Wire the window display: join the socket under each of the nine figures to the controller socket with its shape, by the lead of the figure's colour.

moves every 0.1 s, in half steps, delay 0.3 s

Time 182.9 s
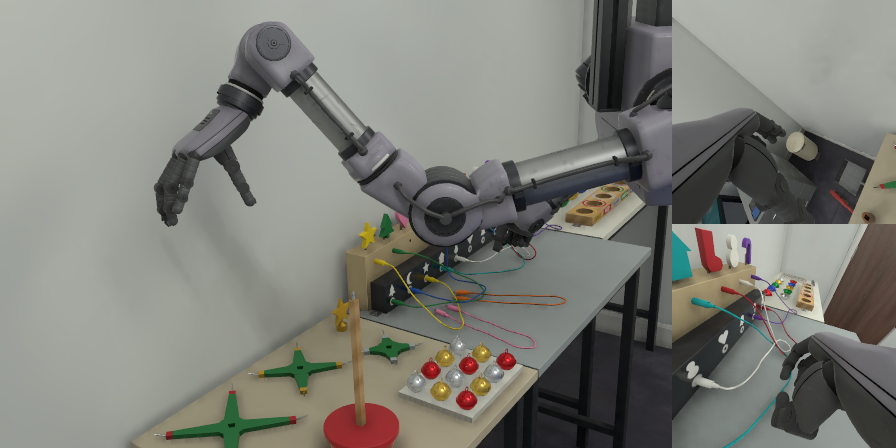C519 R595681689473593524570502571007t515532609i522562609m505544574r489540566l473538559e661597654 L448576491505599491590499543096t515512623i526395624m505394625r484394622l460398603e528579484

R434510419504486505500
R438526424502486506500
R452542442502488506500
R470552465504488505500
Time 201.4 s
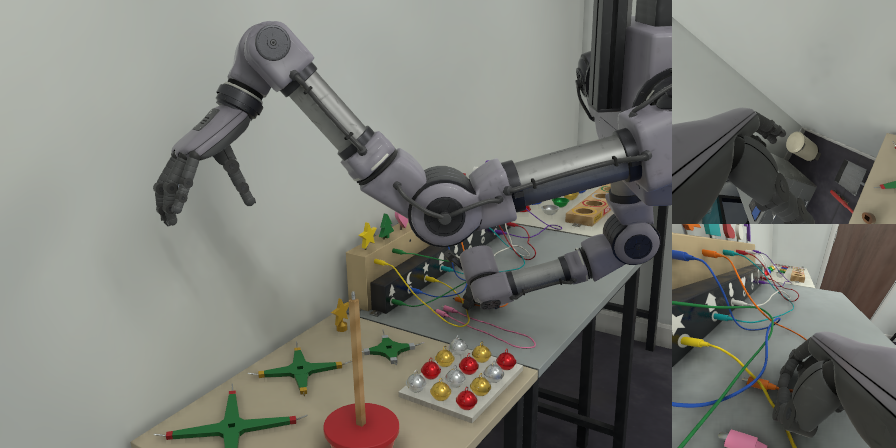C519 R571701649470589533576502564000t516537608i521549610m505544567r489540559l473537554e640640595 L448576491505599491590499543096t515512623i526395624m505394625r484394622l460398603e528579484

R507500497
R504500498m500500501r500500501
Rm500500501
hold
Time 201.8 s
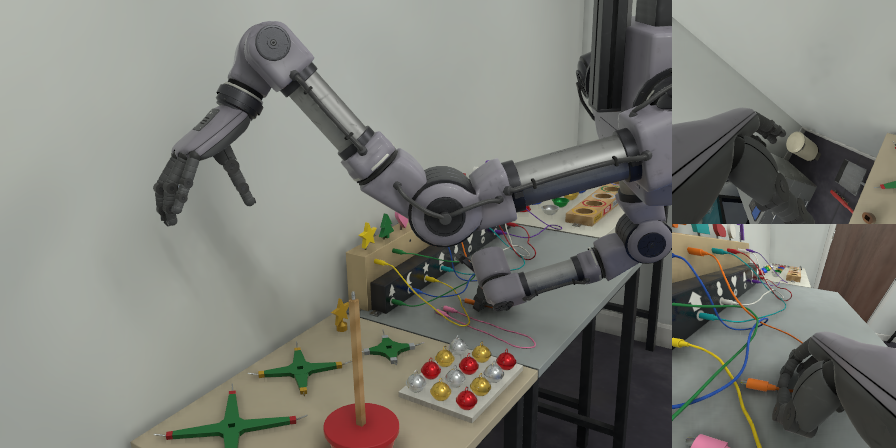C519 R575701647470589533576502564000t516536608i521549610m505544565r488541558l473539553e645638593 L448576491505599491590499543096t515512623i526395624m505394625r484394622l460398603e528579484

Rm500500501l500500501
Rt500502500i500497498r500500501
Rt499498500i500504499m500499503r500499503l500499503
Rt499494501i501512500m500500506r500499505l500499504
Rt499492502i501515500m500500507r500499506l500499505
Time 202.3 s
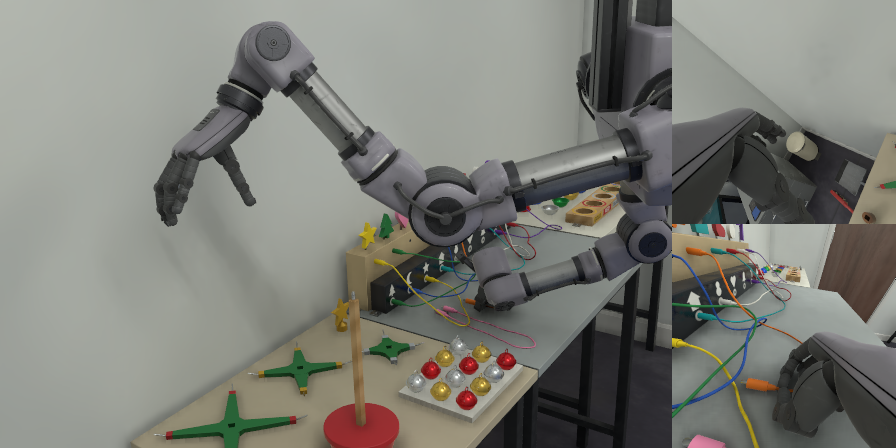C519 R575701647470589534576502564000t516536608i521549610m505544566r488541559l473539553e645638592 L448576491505599491590499543096t515512623i526395624m505394625r484394622l460398603e528579484

Rt499492502m500500505
Rt499493501
hold
Rt500496500
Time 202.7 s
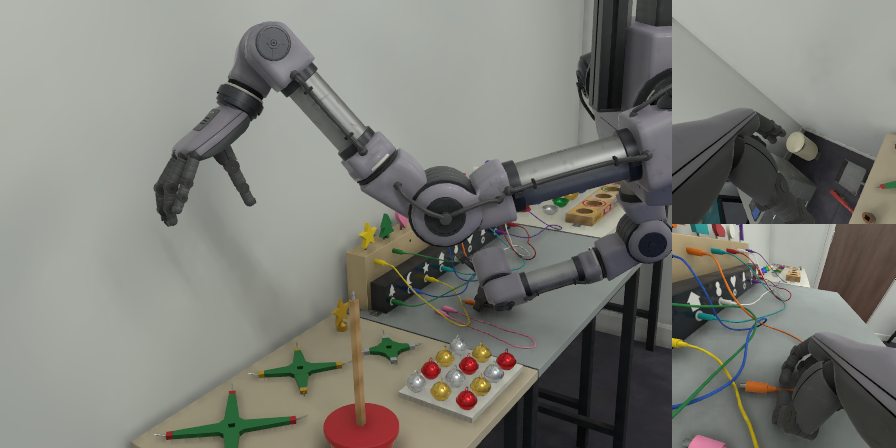C519 R575701647470589534576502564004t516532608i522559609m505544572r489540564l473538558e645638592 L448576491505599491590499543096t515512623i526395624m505394625r484394622l460398603e528579484

Rt500497500
hold
Rt499499500
hold
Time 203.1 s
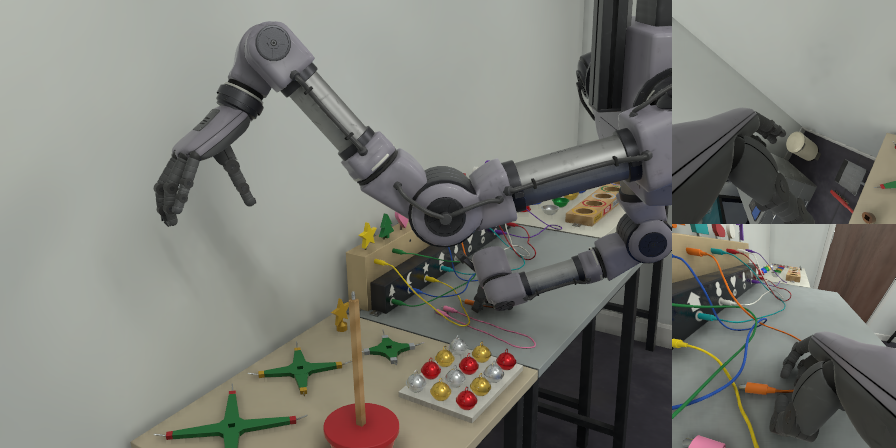C519 R575701647470589533576502564012t515527608i522565610m505544574r489540566l473538559e645638592 L448576491505599491590499543096t515512623i526395624m505394625r484394622l460398603e528579484

Rt499501501
hold
Rt500501501
R496502502
R491504504t500501500
R484504509
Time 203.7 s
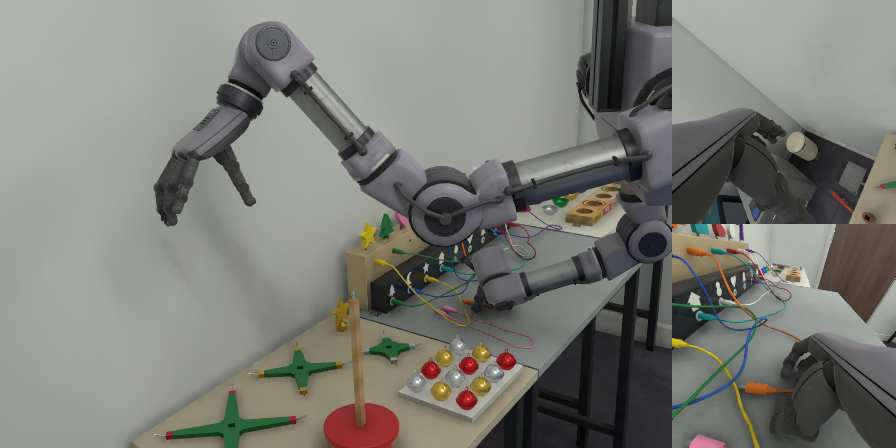C519 R575701647470589533576502564013t515527608i522565610m505544574r489540566l473538559e645638592 L448576491505599491590499543096t515512623i526395624m505394625r484394622l460398603e528579484

R480502510t500501501
R483502507
R491502504
Rt500499501
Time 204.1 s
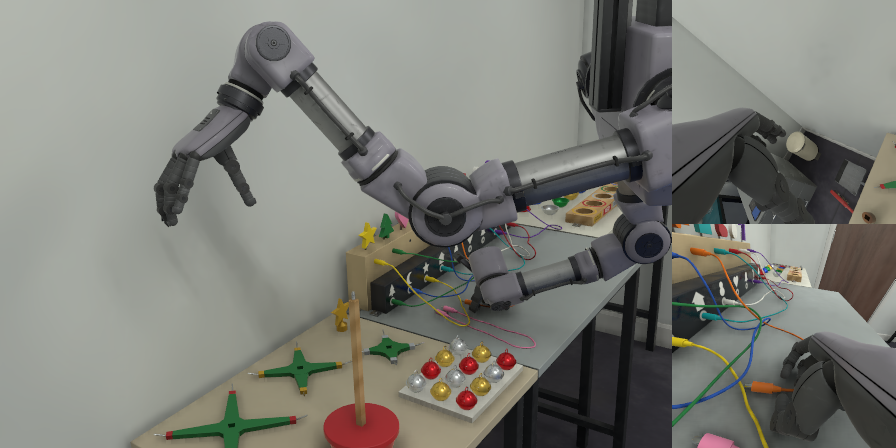C519 R573701648470589533576502564011t515529608i523565610m505544574r489540566l473538559e644639593 L448576491505599491590499543096t515512623i526395624m505394625r484394622l460398603e528579484

Rt500498501
hold
R498504501t500501501i500497500
Rt500504500i500495500
R500506500
R501508502i500495500
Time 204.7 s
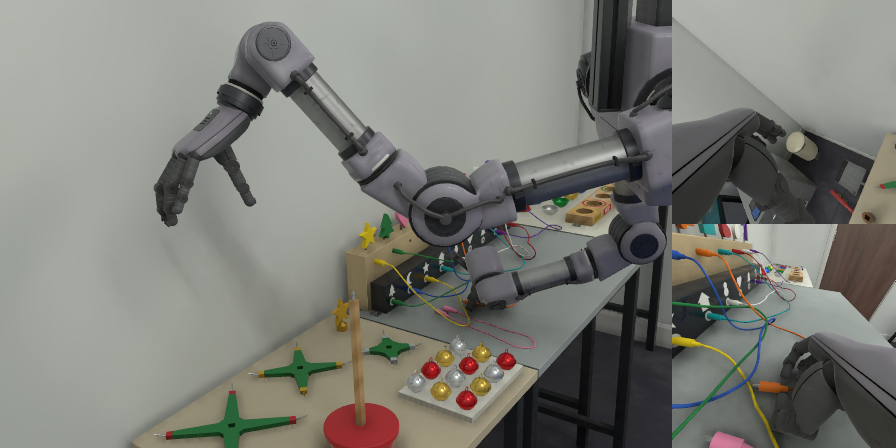C519 R572701649470589533576502564010t516530608i522565610m505544574r489540566l473538559e642639594 L448576491505599491590499543096t515512623i526395624m505394625r484394622l460398603e528579484

Ri499495500
Ri499495500
R503504503501502497500t499502502i499495500
Ri499495500
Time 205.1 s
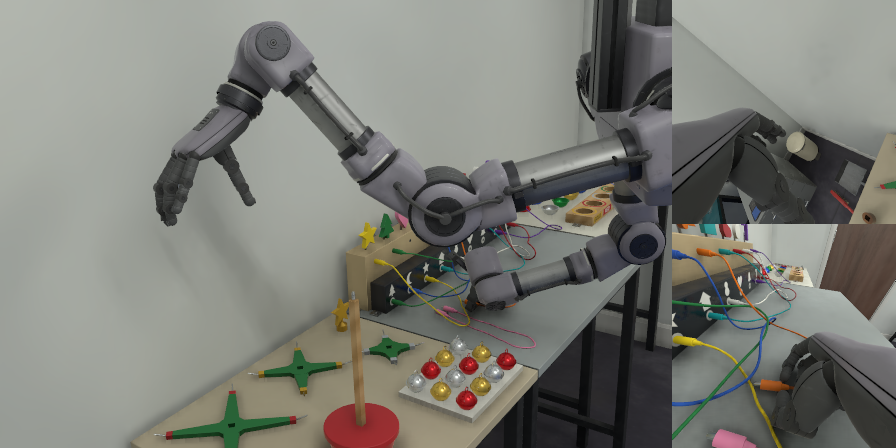C519 R571701649469589533576502565004t516533607i522560610m505544574r489540566l473538559e642639594 L448576491505599491590500543096t515512623i526395624m505394625r484394622l460398603e528579484

Rt499501501i499495500
Rt500501499i500498498
Rt500504498i500496496m500500497r500500498l500500498
R504504498t501508497i500494495r500500497
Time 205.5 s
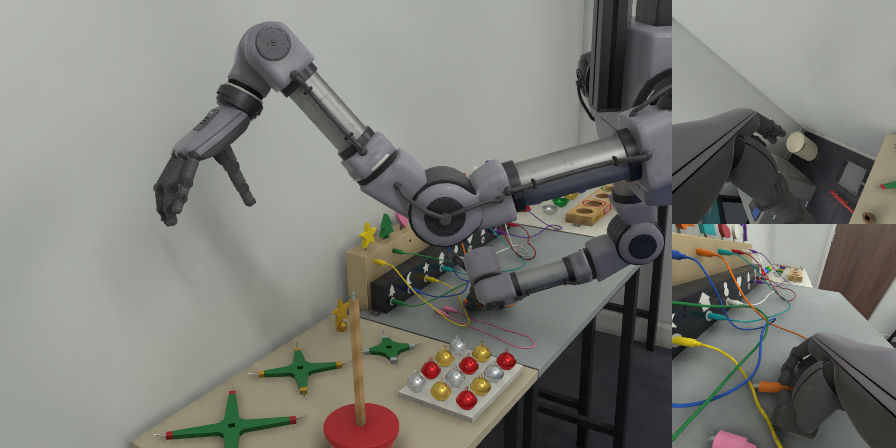C519 R571701649470589534577501564000t516534608i521554610m505544574r489540566l473538559e641639594 L448576491505599491590500543096t515512623i526395624m505394625r484394622l460398603e528579484

R506498498t501511496i499491494m500500497l500500497
R512490493m500500497r500500497
R521484487t501510496m500500497r500500497l500500498
R522474486t501505499i499494497m500500497l500500498
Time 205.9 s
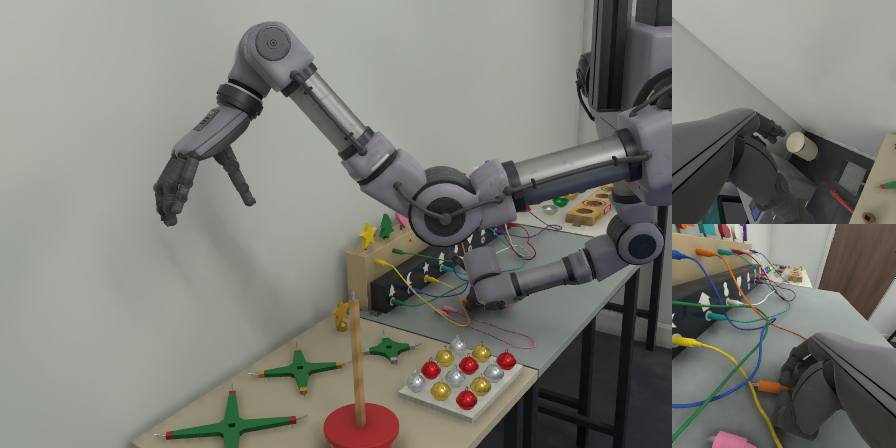C519 R571701649470589534577501564000t516533607i521553609m505544572r489540564l473538558e641639594 L448576491505599491590500543096t515512623i526395624m505394625r484394622l460398603e528579484

R517460493t501503500i499496498m500500497r500500497l500500498
R509448505i500495498m500500497l500501498
R506444515497502499500t502504499m500500497r500501497l500501498
R510438524497504499500m500500497l500501498
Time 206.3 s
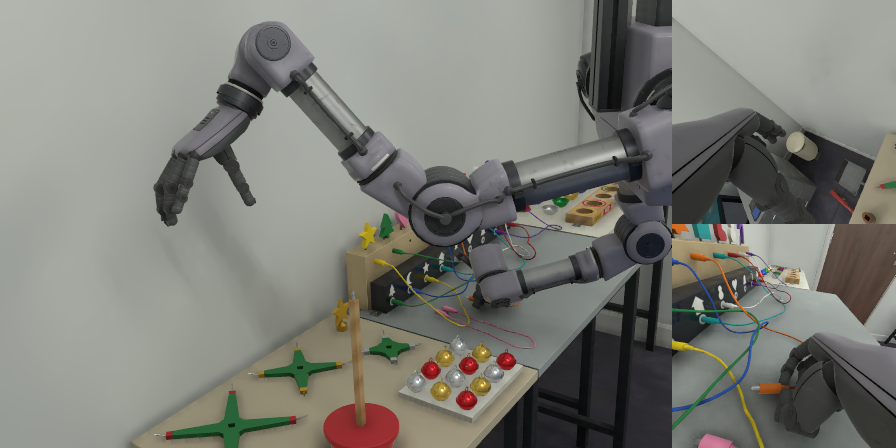C519 R575698647471589534577501564000t514536607i521552609m505544568r489540561l473538555e645639592 L448576491505599491590499543096t515512623i526395624m505394625r484394622l460398603e528579484

R513422536495506498500t502505498i500494497r500501498l500501498
R518418553494506496500m500501498r500501499
R527432575494506496500t501507498i499493496r500501499l500501499
R534452592496508495500t502508497i500492495r500502499
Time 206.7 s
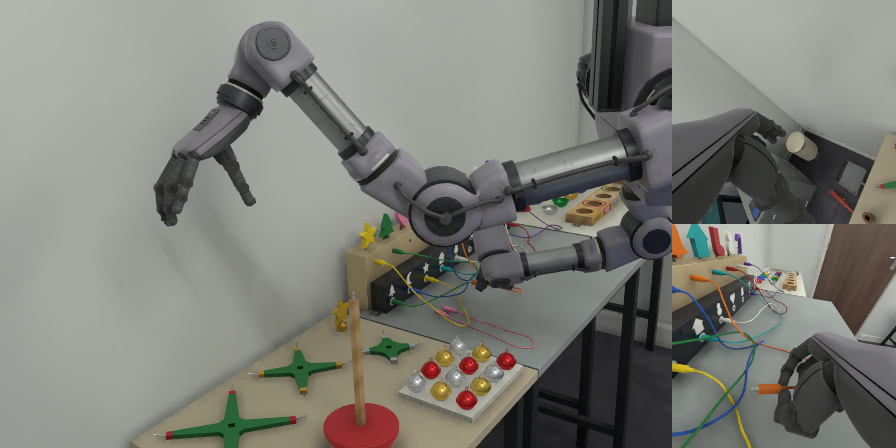C519 R577686649471590533578502563000t515536608i521552610m505544565r488541557l473539553e649637596 L448576491505599491590499543096t515512623i526395624m505394625r484394622l460398603e528579484

R538476601496508495500t502507498
R538490606496508495500t502506498i500493496
R538498606498506490500t502507497i499492495
R537498604500506485500t502509496i499491494
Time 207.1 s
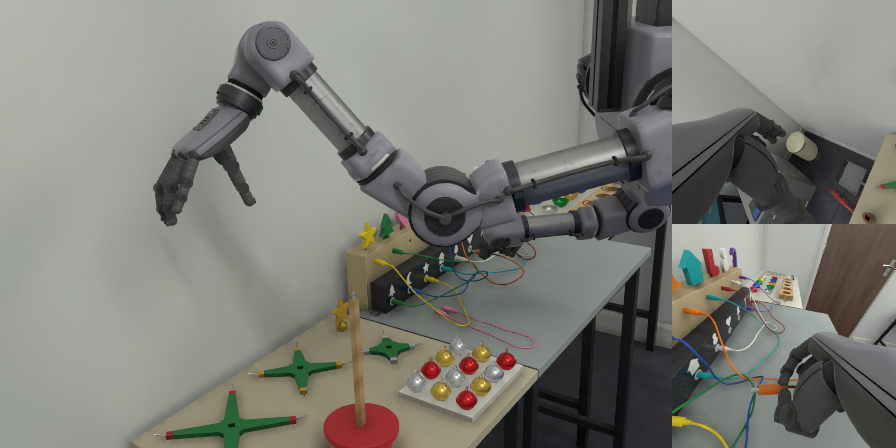C519 R582673663475592531581502559000t514536608i521551610m505545563r488542556l472540551e654629621 L448576491505599491590499543096t515512623i526395624m505394625r484394622l460398603e528579484

R534500603500506480500t502510496i499490494
R534498603498508479500t503511495i499489493
R535498605495510483500t503512494i499488492
R538500608491512489500
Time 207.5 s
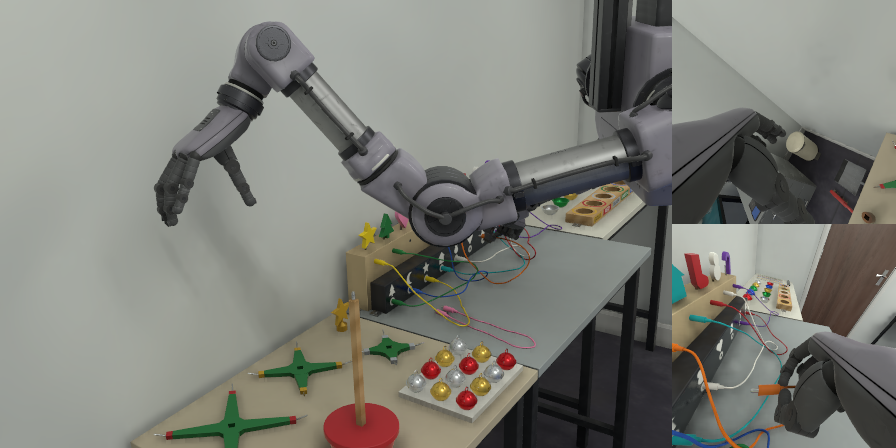C519 R590672685482593531583498555000t514536608i521551610m505545563r488543556l472540551e655606651 L448576491505599491590499543096t515512623i526395624m505394625r484394622l460398603e528579484

R538504608490512496500
R535514600490510506500
R532536593491506519500
R526554578494504522500
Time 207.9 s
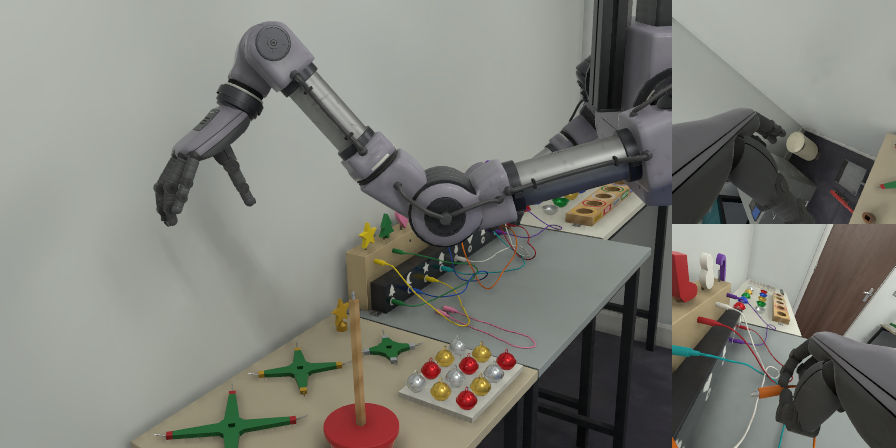C519 R598672706495596529586489550000t513537608i521550610m505545563r488543556l472540551e647588665 L448576491505599491590499543096t515512623i526395624m505394625r484394622l460398603e528579484

R517568556496504512500
R503574533497504503500
R495572519497506497500
R495558515497506497500
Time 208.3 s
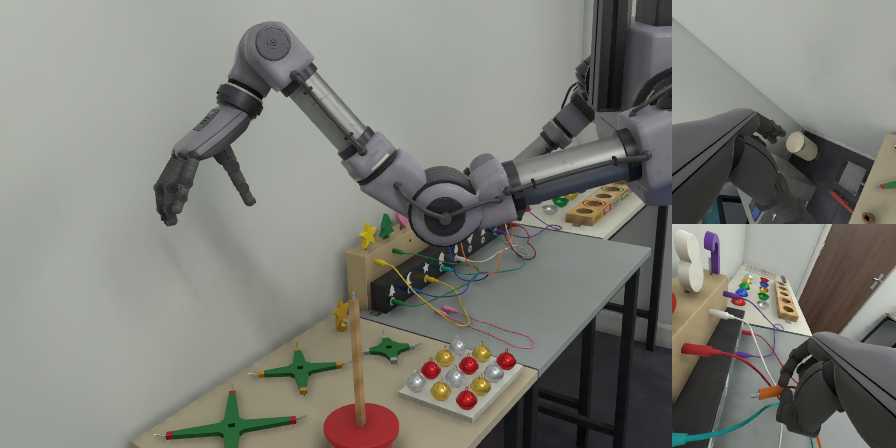C519 R604678726488597523589501545000t513537607i521550610m505545563r488543556l472540551e645585667 L448576491505599491590499543096t515512623i526395624m505394625r484394622l460398603e528579484

R498546512497504497500
R498530505499502498500
R498520501499502498500t504510496i499490493
R498512501t504506498i500493496l500500499
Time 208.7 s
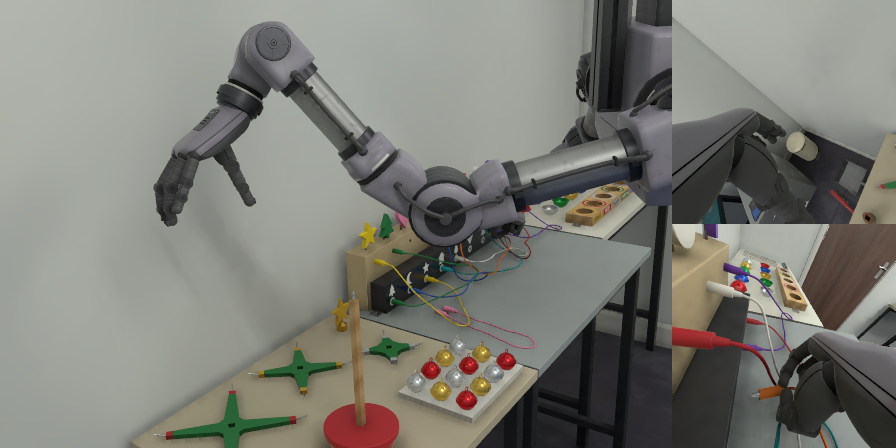C519 R605691732488597520591503541000t513537607i521550610m505545563r488543556l472540551e637608656 L448576491505599491590500543096t515512623i526395624m505394625r484394622l460398603e528579484

Rt504505498i500494496
hold
Rt503506498
hold
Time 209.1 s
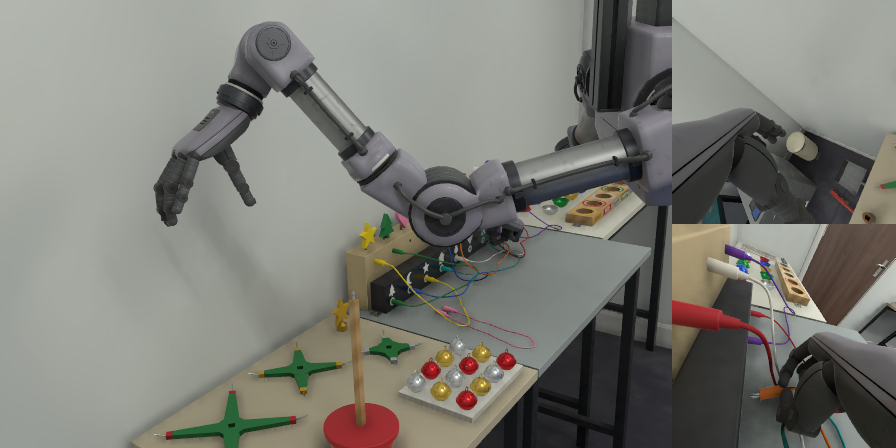C519 R605696733489598519592503540000t513537608i521550610m505545563r488543556l472540551e630613653 L448576491505599491590500543096t515512623i526395624m505394625r484394622l460398603e528579484

R498500501501502502500
R495502504504508505500
R493504505508514510500
R492504506
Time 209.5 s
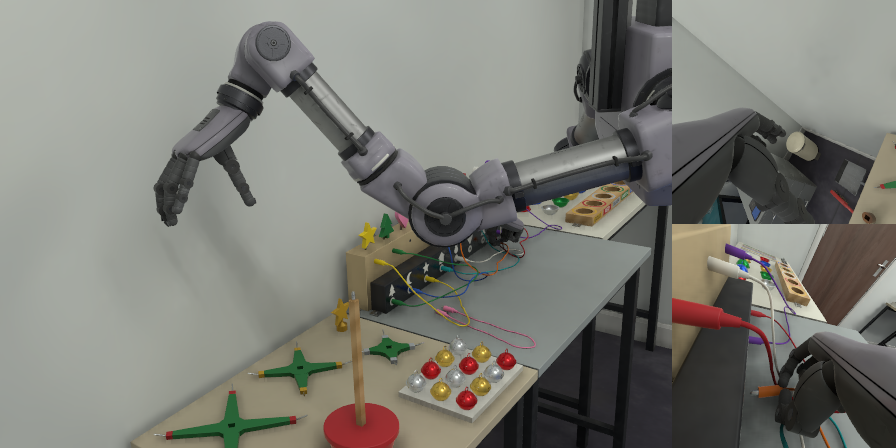C519 R604696733489598519592502540000t514536608i521550610m505545563r488543556l472540550e630613653 L448576491505599491590499543096t515512623i526395624m505394625r484394622l460398603e528579484

R492500508
R489498509
R487498510
R479498511
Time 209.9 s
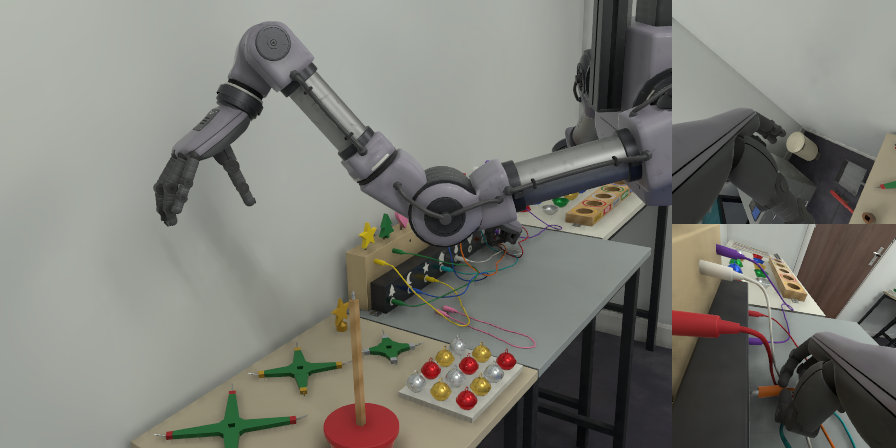C519 R603697734486596523594505534000t514536608i521550610m505545563r488543556l472540550e628614653 L448576491505599491590500543096t515512623i526395624m505394625r484394622l460398603e528579484

R470494517
R465492521t503507497i499491495
R464490522t504507497i499490494
R462488522t505508496i499488492
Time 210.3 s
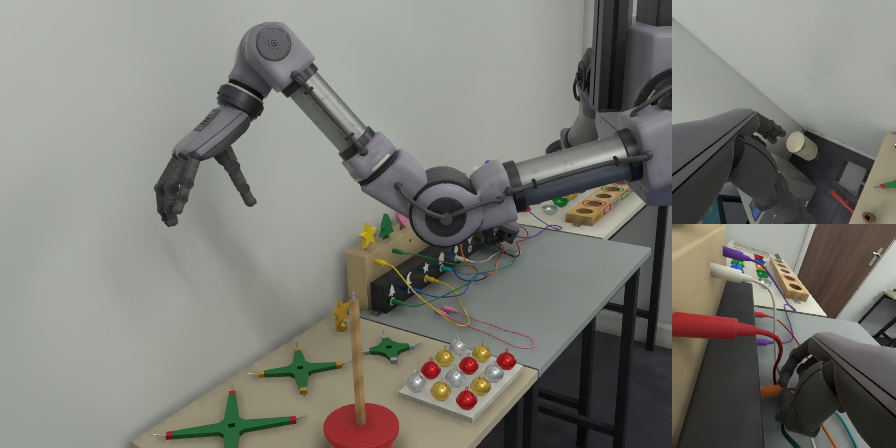C519 R602697736487596523594505534000t513537608i521551610m505545563r488543556l472540550e623615652 L448576491505599491590499543096t515512623i526395624m505394625r484394622l460398603e528579484

R466488516t505509496i499487492
Rt506509496i499485491
R471490514i499485491
R490494506
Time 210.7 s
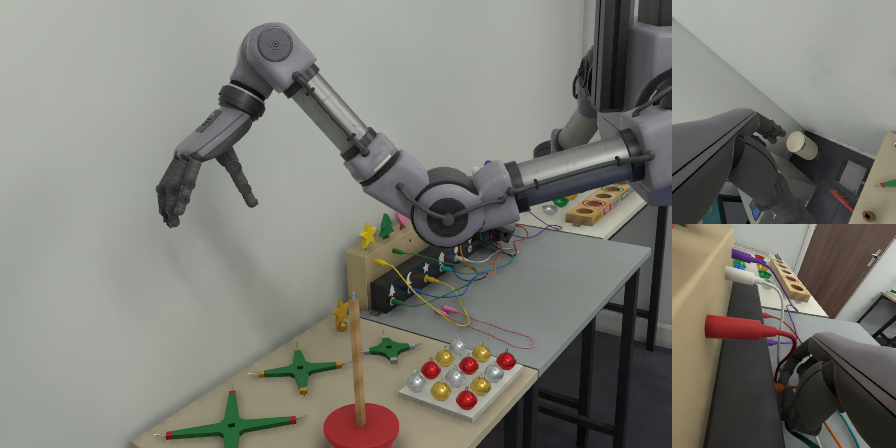C519 R600697737488597523594504533000t511540607i521553611m505545563r488543556l472540550e615615651 L449577491505599490590499543096t515512623i526395624m505394625r484394622l460398603e528579484

R504498498
R506498498
R501500497500500500500
hold
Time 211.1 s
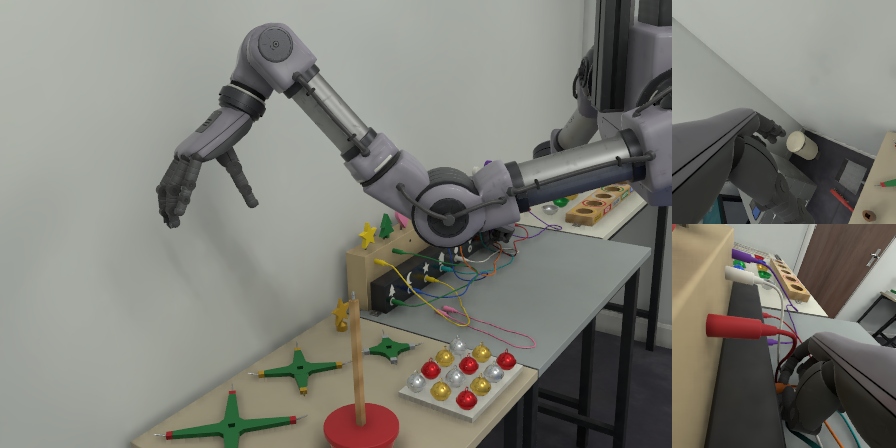C519 R600697737487596523594505533000t512541607i521553611m505545563r488543556l472540550e617615652 L449577490505599491590499543096t515512623i526395624m505394625r484394622l460398603e528579484

Rt504509496i499488492
Rt504504498i500491495
Ri500492495
R503500497t504501499i500497497m500500503r500498503l500499503
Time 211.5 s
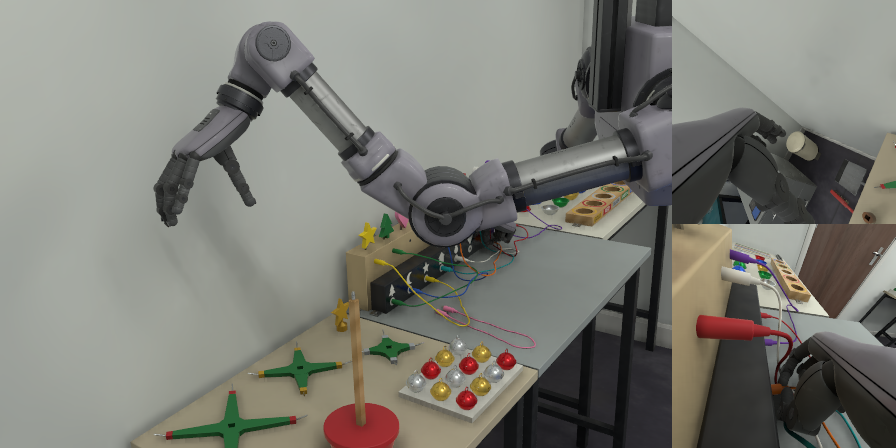C519 R600696737486596524594505533000t512539608i521552611m505545563r488543556l472540550e621615652 L448576491505599491590499543096t515512623i526395624m505394625r484394622l460398603e528579484

R508498494t503497500i501505498m500499506r500497506l501497505
R515496489t502494500i501510499m500499510r500497510l501497506
R524492484t501494500i501510500m500499508r500498507l500498506
R531480476503500501500m500500505r500500504l500500504
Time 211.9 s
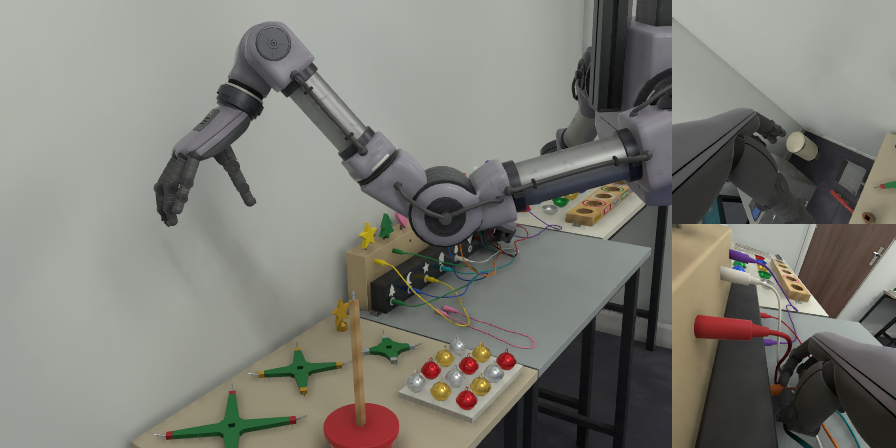C519 R600696737486596524594505534000t513537608i521551611m505545563r488543556l472540551e622615652 L448576491505599491590499543096t515512623i526395624m505394625r484394622l460398603e528579484

R533460471t500498500i500502500m500500502l500501503
R524434470504498500500r500500501
R507418471503498497500t500501500
R487418453498500486500
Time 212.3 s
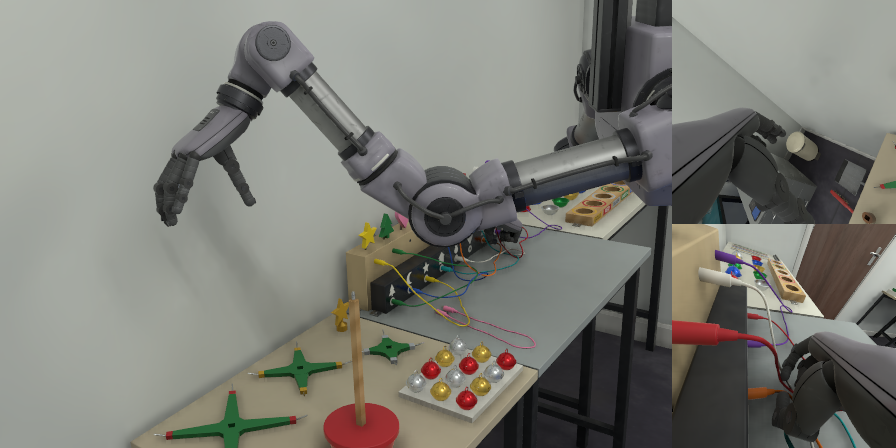C519 R604694733486596525594505533006t515531608i522562609m505543573r489540565l473537558e633612654 L448576491505599491590499543096t515512623i526395624m505394625r484394622l460398603e528579484

R476432432496500476500
R469460411501498476500
R470480398507496480500
R472496390512494488500
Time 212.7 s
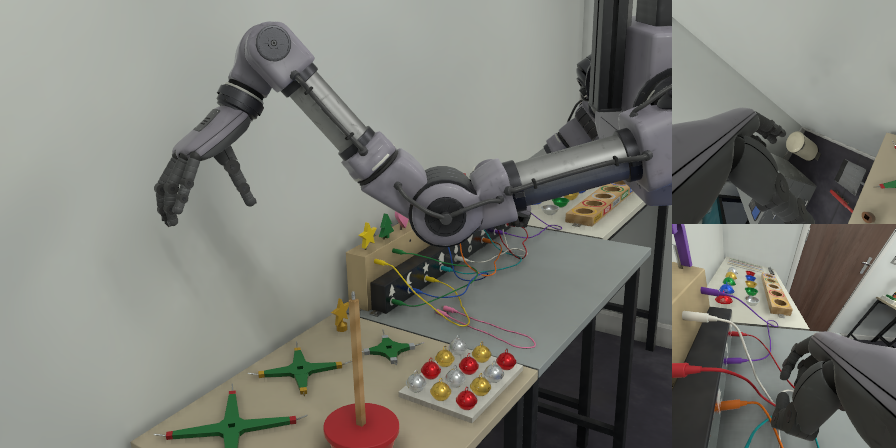C519 R607679726490596527594500534007t515531608i522562609m505543574r489540566l473538560e645590665 L448576491505599491590499543096t515512623i526395624m505394625r484394622l460398603e528579484

R470500391514492496500
R471502395513492505500
R473502394511496511500
R473508394507498517500
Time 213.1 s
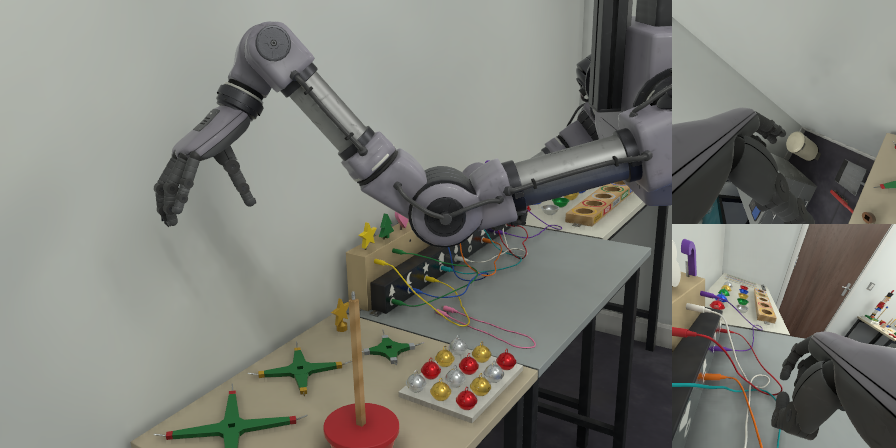C519 R602674706502595531592486537006t515532608i522562609m505543574r489540566l473538560e647597661 L448576491505599491590499543096t515512623i526395624m505394625r484394622l460398603e528579484

R474516400502502521500
R480530422500504520500
R487538449498506516500
R494536474
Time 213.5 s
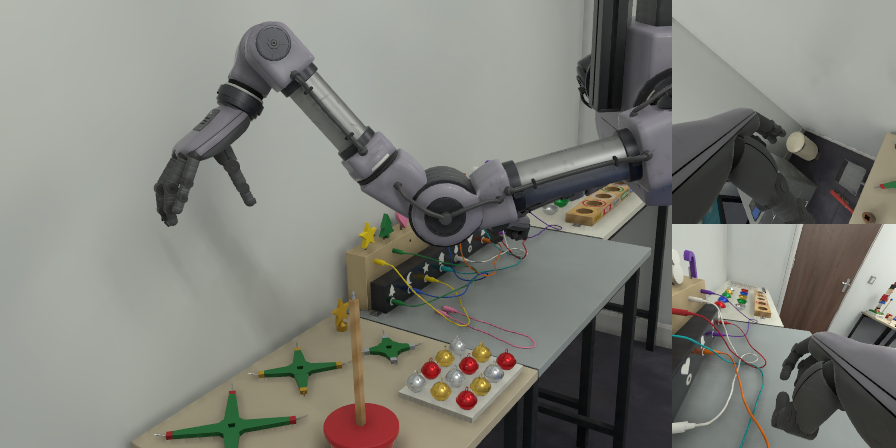C519 R596674685495592538591489539006t515532608i522562609m505543574r489540566l473538560e653614645 L448576491505599491590499543096t515512623i526395624m505394625r484394622l460398603e528579484

R496526486
R498514494
hold
hold
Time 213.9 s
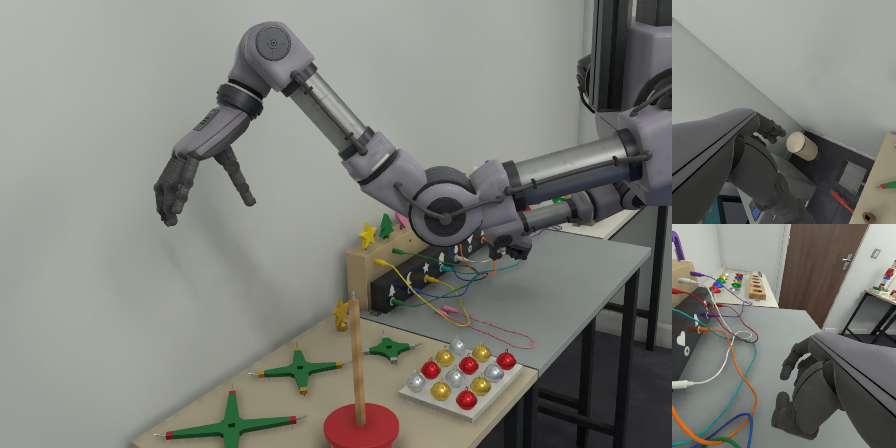C519 R593681673486592537593499536006t515532608i522562609m505543574r489540566l473538560e654624631 L448576491505599491590500543096t515512623i526395624m505394625r484394622l460398603e528579484

hold
B503504503
B511515511
B520528521
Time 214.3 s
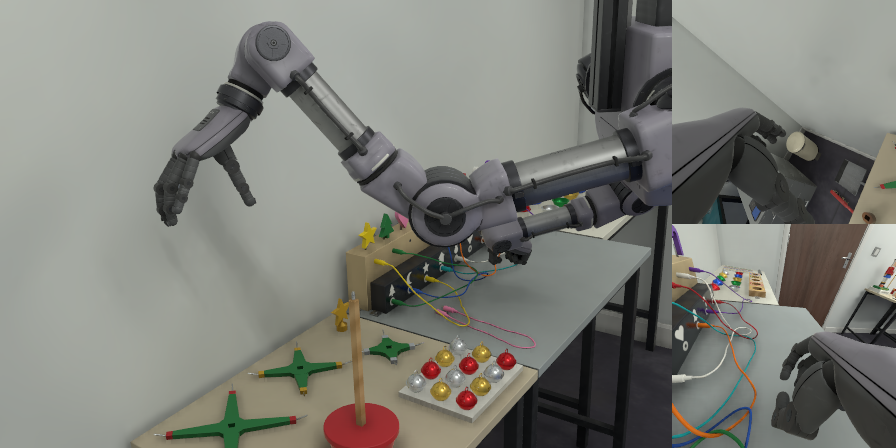C519 R593683672486592538593499536006t515532608i522562609m505543574r489540566l473538560e653626628 L448576491505599491590499543096t515512623i526395624m505394625r484394622l460398603e528579484

B525536528
B525536528
B519526520
B509513510
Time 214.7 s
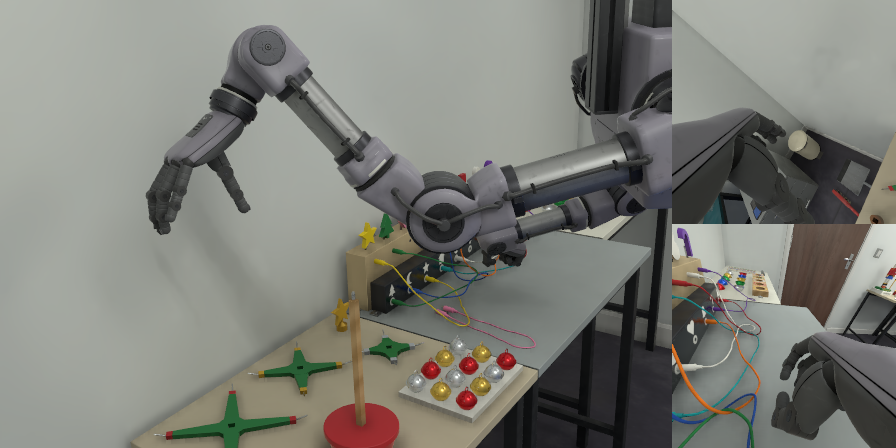C519 R585682667485592537592499539006t515532608i522562609m505543574r489540566l473538560e646625624 L445577482505599491589499545096t515512623i526395624m505394625r484394622l460398603e525579477

hold
hold
hold
hold
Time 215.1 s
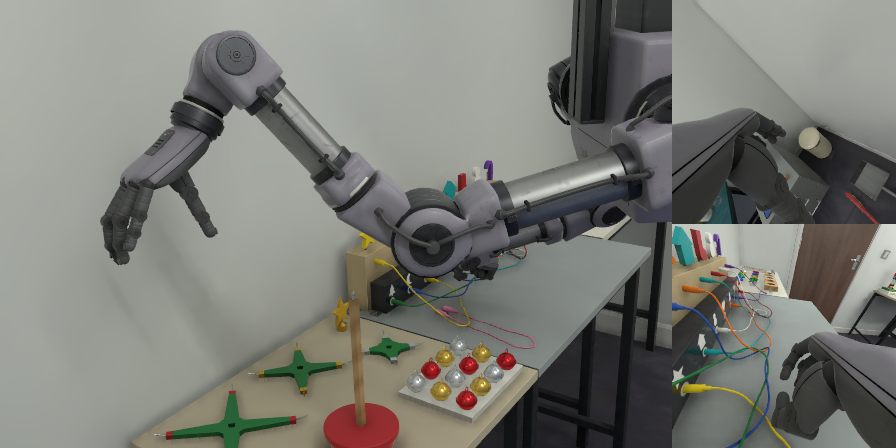C519 R567683652483592536590500544006t515532608i522562609m505543574r489540566l473538560e631626615 L439576459506599491586500551096t515512623i526395624m505394625r484394622l460398603e520579460

hold
hold
R495500487
R488498472501500502500
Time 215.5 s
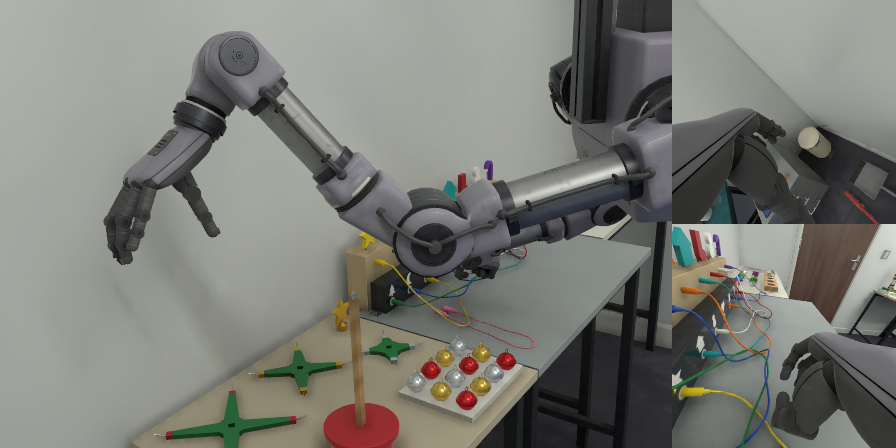C519 R568683653483592536590500544006t515532608i522562609m505543574r489540566l473538560e632626615 L440576460506599491586500550096t515512623i526395624m505394625r484394622l460398603e520579460

R480500452502502504500
R475504441503502503500
R475522439
R478540448503500503500
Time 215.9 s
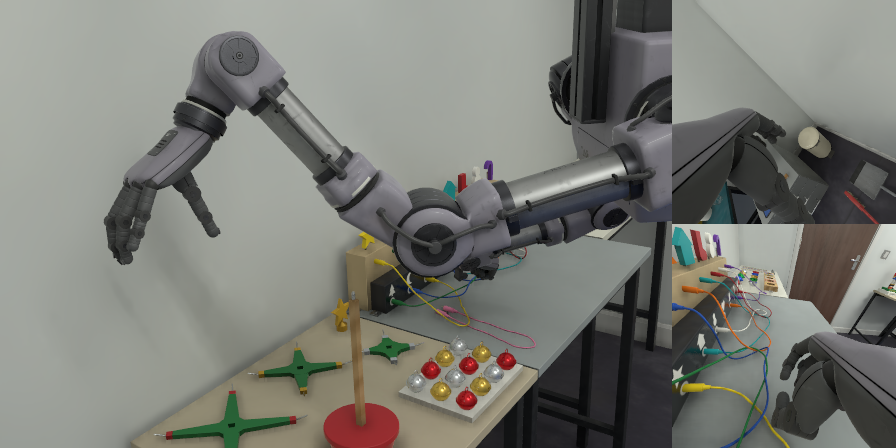C519 R567682651482592536590500544006t515532608i522562609m505543574r489540566l473538560e632628612 L440576460506599491586499550096t515512623i526395624m505394625r484394622l460398603e520579460

R485548465
R492546480503502503500
R496536491
R498524494
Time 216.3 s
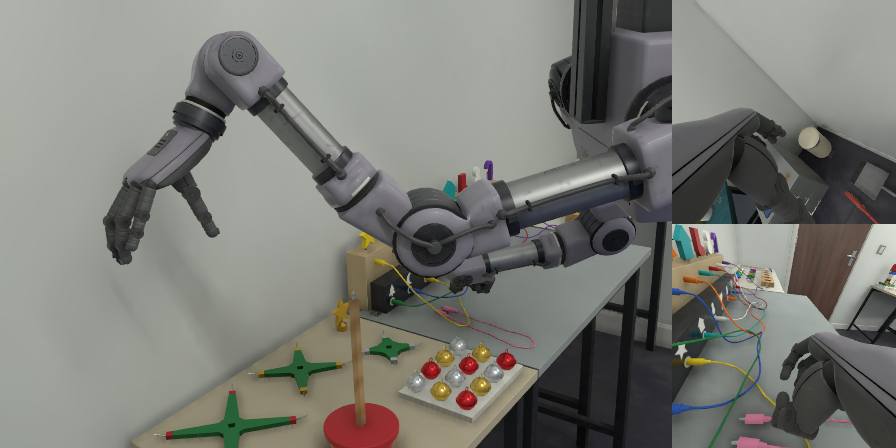C519 R562686639481590538590501544006t515532608i522562609m505543574r489540566l473538560e627636596 L440576460506599491586500550096t515512623i526395624m505394625r484394622l460398603e520579460

R498514496501500502500
R499508498
hold
hold
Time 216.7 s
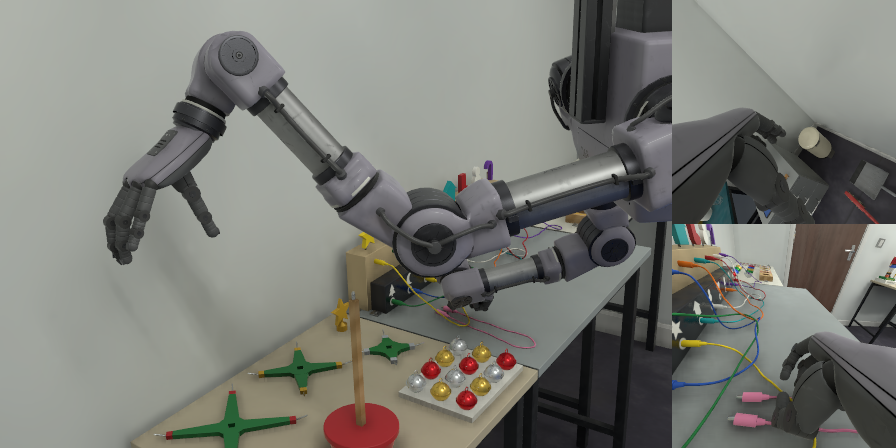C519 R561694636480590540590501543006t515532608i522562609m505543574r489540566l473538560e624638590 L440576460506599491586500550096t515512623i526395624m505394625r484394622l460398603e520579460

hold
R496506506
R491512515
R487518521
R487522521
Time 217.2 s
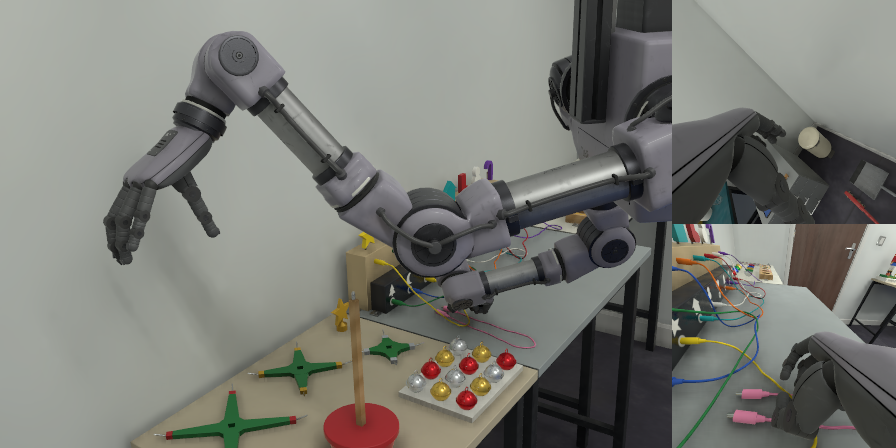C519 R561695636480589540590501543006t515532608i522562609m505543574r489540566l473538560e624638589 L440576460506599491586499550096t515512623i526395624m505394625r484394622l460398603e520579460

R488522514
R492518508501498502500
R495512504
hold
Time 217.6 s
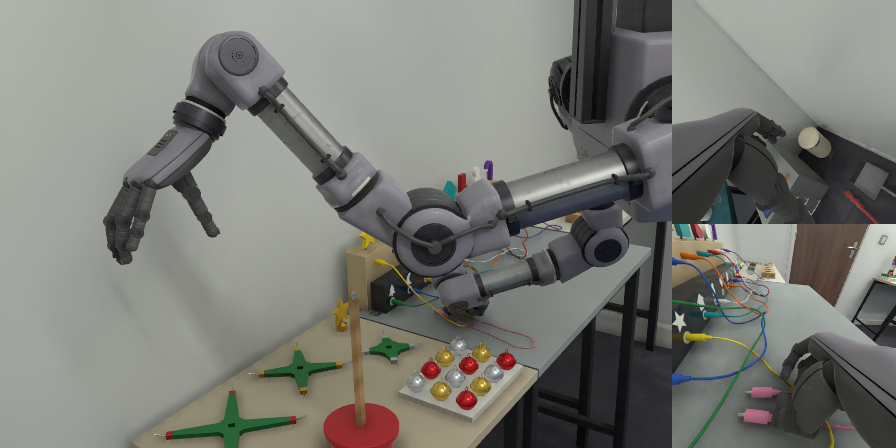C519 R559699640480589540590501543006t515532608i522562609m505543574r489540566l473538560e621638591 L440576460506599491586499550096t515512623i526395624m505394625r484394622l460398603e520579460

R500506500t500499501
Rt500498501
R500506500
hold
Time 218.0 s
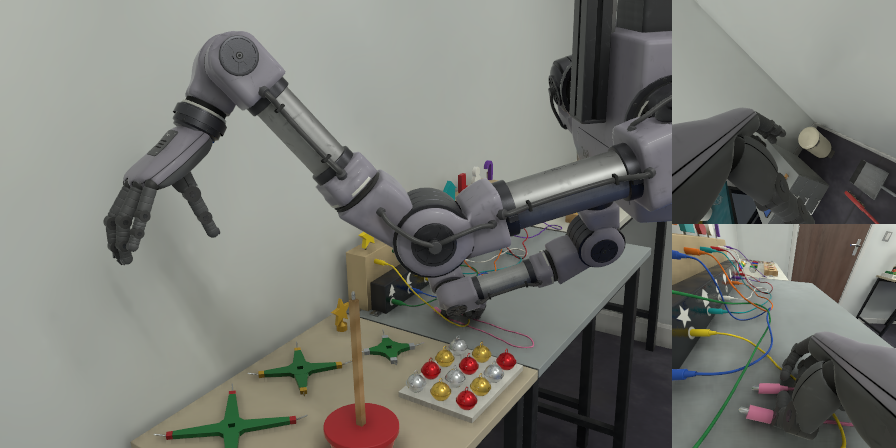C519 R557701641478589540590502544005t516532608i522562609m505543574r489540566l473538560e620638592 L440576460506599491586499550096t515512623i526395624m505394625r484394622l460398603e520579460

hold
R500508500t500500501i500499500
Rt500504501i500495500
R500510500
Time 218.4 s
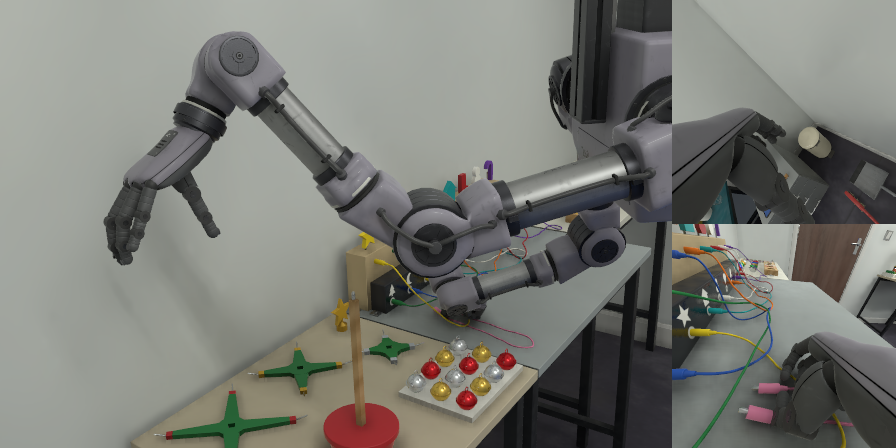C519 R557701641478589540590503544006t516532608i522562609m505543574r489540566l473538560e620638592 L440576460506599491586499550096t515512623i526395624m505394625r484394622l460398603e520579460

Rt499503501i499495500
R500510500t499503500i500495500
Rt499498500i500499500
Rt500502499i500497498r500500499l500500499
